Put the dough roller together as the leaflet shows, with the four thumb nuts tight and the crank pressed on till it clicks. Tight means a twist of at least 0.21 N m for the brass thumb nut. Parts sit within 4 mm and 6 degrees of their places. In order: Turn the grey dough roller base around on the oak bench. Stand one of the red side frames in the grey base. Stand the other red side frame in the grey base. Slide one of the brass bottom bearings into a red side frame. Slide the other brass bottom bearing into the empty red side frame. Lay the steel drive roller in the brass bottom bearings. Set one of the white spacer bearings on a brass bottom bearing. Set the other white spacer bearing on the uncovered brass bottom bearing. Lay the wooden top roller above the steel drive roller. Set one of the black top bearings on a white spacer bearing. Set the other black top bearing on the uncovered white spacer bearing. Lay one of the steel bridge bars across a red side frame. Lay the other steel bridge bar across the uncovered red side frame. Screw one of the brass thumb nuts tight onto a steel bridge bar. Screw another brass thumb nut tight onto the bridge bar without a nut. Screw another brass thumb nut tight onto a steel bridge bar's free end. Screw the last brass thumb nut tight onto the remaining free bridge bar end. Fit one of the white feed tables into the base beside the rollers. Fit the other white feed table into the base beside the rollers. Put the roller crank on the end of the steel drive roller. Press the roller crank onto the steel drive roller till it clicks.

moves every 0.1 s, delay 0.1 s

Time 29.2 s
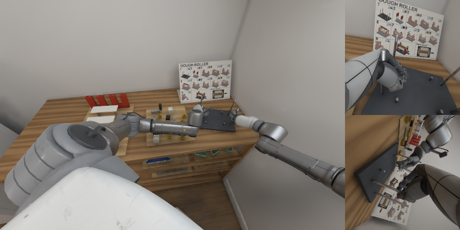C547 R594643379513535593401500514002t517541635i526560637m507558636r488555632e623588251 L555656396568569525533502406000t519453628i524447635m506455631r489449632e445617337 E536547

R499501486500503500500t507547470r501489495 L509500513497507502500t501497498i500507498m499498502
R498501484500504500500t507546470r500490495 L509500514496508503500t499505501i501502500m500495503
R497501482500504500500t507546470m496484490 L510501514495508504500t498511503i500497501m501494504
R497501481500504501500t507547470i493469483r500489495 L511501514494509505500m501495502
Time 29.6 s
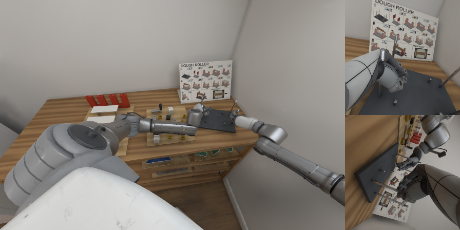C547 R595643378518534592402500519000t517542634i525559636m509558637r489555633e624593246 L557655397571566523527504404000t518456629i526447635m505454633r489449632e445617336 E536547

R500500488501505500500t506541473m496485492r501489494 L512502513494510505500t501497499i499503499m500500499
R498502493501505501500t505539474i493473485m496487493r501497497 L513502513494510505500t505474490i496515493m499507496
R494502494500505501500t506539474i493472485m497487493 L513502512494509506500t509459478i493525486m499512493e509477519
R494502494500505500500t505538474i492471484 L513502512495509506500t507466481i494519489e510476520
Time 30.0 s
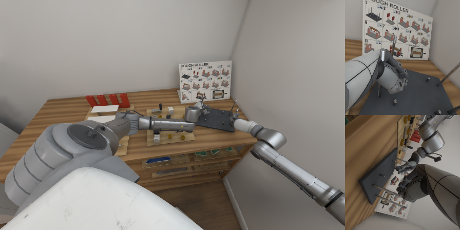C547 R593643373523534591403500525000t519552631i526556636m506547631r489546628e623603239 L559655401574566516518504402000t518458629i525450634m505451633r489449632e445615340 E536547

R494501494500505500500t505538475 L513502511495509506500t505477488i494515492m500504497
R493501494501505500500t505537475e478532487 L512502510495508507500t503486493i497513494m499500500
R494500495501506500500t507531480i493474487m500498499r500501500e476531489 L512502509495508507500t501494497i499509497m500498502
R495501496500505500500t505523486i494479490m500501501r500502501e477525491 L511501508496507506500t500502500i497502500m500496503
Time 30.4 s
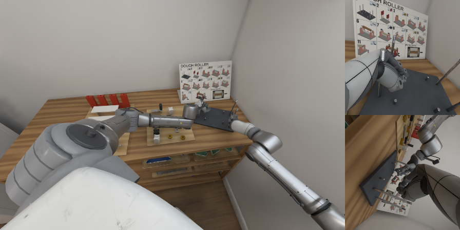C547 R590643370529535589405500531000t519553631i526557636m506544629r489548628e616614234 L560656404575566510510504401000t519452628i528449635m506456631r489449632e445612342 E536547

R497500497500504500500t503514492i496485494m500504503r500503502e484515495 L511501506496506506500t498510502i498496501m501494503
Rt501506496i498489497m500506504r500504502e492508497 Lt498510503i499496501m500494503
Rt501504496i498491497
Rt499496500i498497499m500508504r500503501 Lt501494499i500501500m500500499
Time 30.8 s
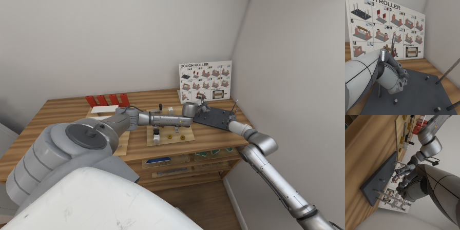C547 R588643368534535587407500537000t519551631i527557636m506545631r489552630e610622231 L560656405575566506505504400000t517462630i525449635m506451634r489449632e445611342 E536547

Rt499495500i499500500m500508504 Lt505473490i497511495m500507496
Lt509459479i494521488m499511493
Rm500506503 Lt507465481i494518489m499510494
R502500500 Lt505476487i495515492m499506496
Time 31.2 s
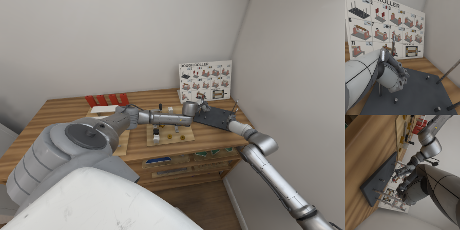C547 R588643368534534587407500537000t518545631i526555636m506551634r489554631e609622230 L560656405574567505504502400000t518454628i526450634m506453633r489449632e444610343 E536547

Lt503485492i497513494m499503498
R502500499t504517493i498491496m500495498r500498499 L507500500498501505500t501493496i500509497m499500500
Rt507534482i496481490m499490494r500496498 Lt500501499i500504499m499498501
Rt508537477i495479488m499489493r500495498 Lt498509502i498496501m500496502
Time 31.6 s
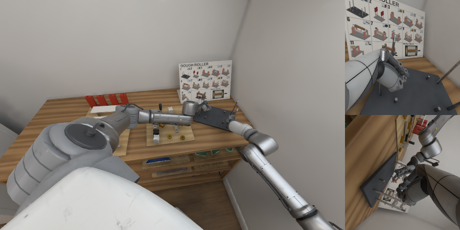C547 R588644368534534587407500537000t518546631i526553635m505552634r489553630e609622230 L560656404574567504504501400000t518454628i527448635m505453632r489449632e445609343 E536547

Rt506528483i498482490m501494496r500498499 Lt498510502i500496501m501496502
Rt504517490i502483493m500500501r500501500 Lt499507502m501497502
Rt502508493i504490497m499503502r500502501 Lt502489497i499504499m500503499
Rt502510493i504501501m500504503r500502501 L505500498t506469487i496515492m499509495
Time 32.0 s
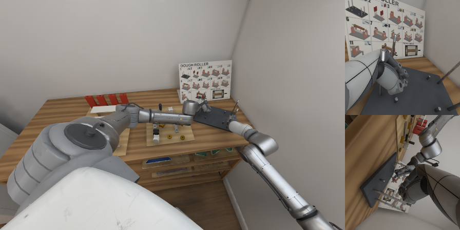C547 R588644368534534587407500537000t519552629i522559636m506545630r489550629e609622230 L560656405573568503503501400000t516464630i525448635m506449634r489449632e445608343 E536547

Rt504520490i503531504m501526509r499512505 Lt509458477i494522487m499512492
Rt507534482i505566493m502567509r497544507 Lt508465479
Rt508535478i504585469m500601485r494582491 Lt507469480i497525486m500506496
Rt506526482i503563465m498581475r494580476 Lt506472480i495525486m500503498
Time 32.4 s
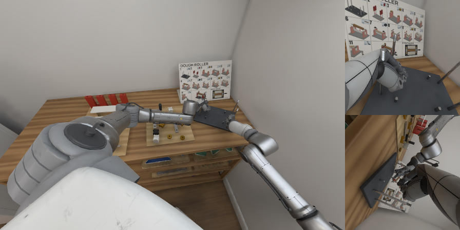C547 R588644368534534587407500537000t523572619i532592639m506578642r488570636e609622229 L560656404573568503503500400000t519451628i524446635m505458629r489449631e444608343 E536547

Rt503515490i497530476r496550475 Li495524486
Rt502509495i496505495m499514488 Lt506473480i495523487
Rt501505498i495494506m500504496r499508493 Lt506474481i495522488
Rt500501502i496473517m500486508r500496502 Lt506475481
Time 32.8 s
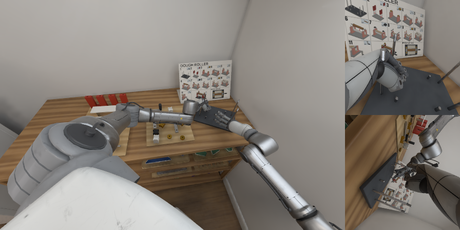C547 R588644368534534587407500537041t530599601i531652608m505661616r481651612e609622229 L561656404573569502503500400000t519450626i525446635m505459628r489449631e445607344 E536547

Rt499495507i496451512m500457515r502472513 Lt506476481
Ri497449500m500445505r504447510
Rt499496505i498466490m500454494r504445497
Rt499494506m500475492r502467492 Li496521489
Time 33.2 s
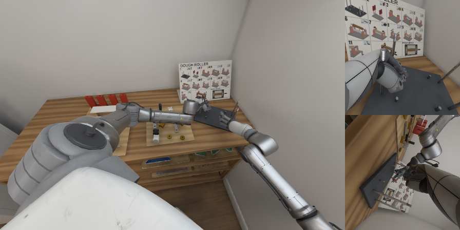C547 R588644368534535587407500537000t529597606i526603622m505617629r484619624e609622229 L561656404573569502503500400000t519451625i524447635m505460628r489449631e445607344 E536547

Rt499498503i499488494m500489496
Rt499495505i500488495r500496498
Rt500500499i500491499 Lm500501500
Rt499495504i499491502
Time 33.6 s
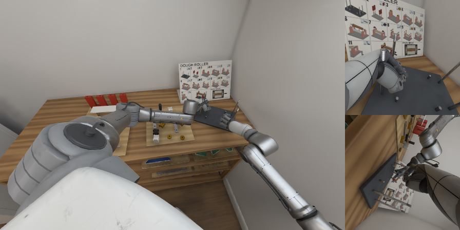C547 R588644368534535587407500537000t528595608i526603617m505591620r486586615e609622229 L561656404572569502503500400000t519451625i523446635m505460628r489449631e445607344 E536547

Rt493471520i499499510m501504505r500502503
Rt488441528i499506517m501511511r501511510
Rt484413521i500516512m501518513r502518514
Rt488431507i500507505m501516509r503522511
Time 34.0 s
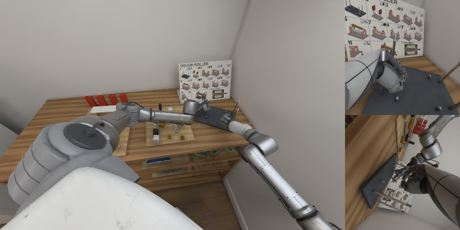C547 R588644367534535587407500537019t522566628i526605630m506597627r486589620e609622229 L561656404572569502503500400000t519451625i523446635m505460628r489449631e445607344 E536547

Rt494460498i499498502r502513506
Rt497479496i499498501
Rr500503501
Rt500498499i500501500m500499500r500499500 Lt505476483i497521490
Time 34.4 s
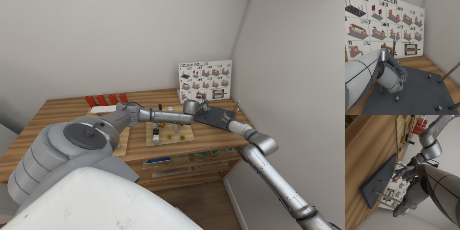C547 R588644367534535587407500537100t510496635i525611635m507613636r489610631e609622229 L561656404572569502503500400000t519451625i523446635m505460628r489449631e445607344 E536547

R500492501496504503500t501505501i500496501m500495500r500495500 Lt504482488i498517493m500499501
R499484503490509505500t501509501i500493501m500492500r500491500 Lt502489493i499513495m500497502
R498476505484514508500t502510500i500491500m500490500r500490500 Lt501495496i502509497m500495503
R499471507481517511500t502510500i500490499m500490500r500489500 Lt500502500i502504499m501493504
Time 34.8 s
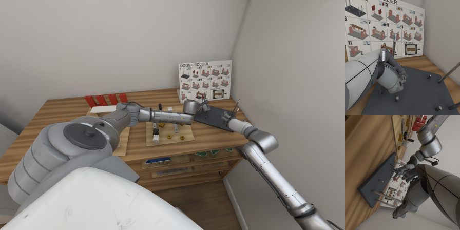C547 R588641368538541583409500542095t510497634i525607636m506608636r489606632e607622231 L561656404572569502503500400000t519453625i522446635m505460629r489449631e444607344 E536547

R500468508480519514500t502509500i500491499m500490500r500489500 Lt498509503i500497501m501491505
R500470508481519515500t502510500i500491500m500489500r500490500 Lt498512504i500495501m501491505
R500475508482519516500t502510500i500491500m500489500r500490500 Li501496501
R501479508482519517500t501509500i500490500m500489500r500495500 Lt500500501i500499500m500499501
